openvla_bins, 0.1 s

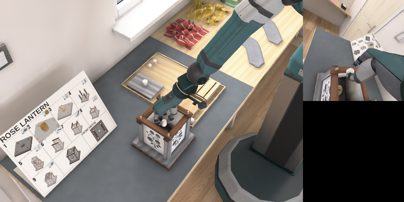R 46 74 1187, 0 64 77, -97 19 -15, 7, tips 15 31 124, 16 62 125, 7 45 63. Base. Camera 1197, -1 -64 -77

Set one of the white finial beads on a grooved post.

131 133 126 128 127 125 0 128 128 128 128 128 128 128 128 128 128 128 128
